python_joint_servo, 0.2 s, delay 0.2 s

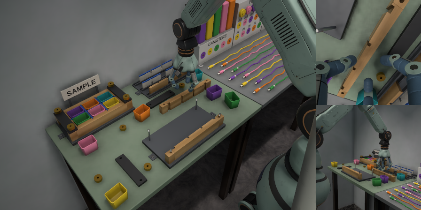R joints 7 33 100 2 38 -5, 487 -66 850, 0 0 -100, 100 -5 0, 48, tips 0 -32 146, 28 16 147, -28 16 146. Torso joints 251. Base. Camera -93 534 1496, 59 -46 -67, -65 -76 -5
arm.servo_j([0.127, 0.572, 1.741, 0.028, 0.670, -0.094])
arm.gripper.move(0.048)
arm.move_thumb(0.000, -0.032, 0.146)
arm.move_index(0.028, 0.016, 0.147)
arm.move_middle(-0.028, 0.016, 0.146)
torso.move(0.251)
base.move(0.000, 0.000, 0.000)

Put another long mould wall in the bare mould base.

arm.servo_j([0.125, 0.631, 1.738, 0.030, 0.613, -0.085])
arm.move_index(0.027, 0.016, 0.147)
arm.move_middle(-0.027, 0.016, 0.146)
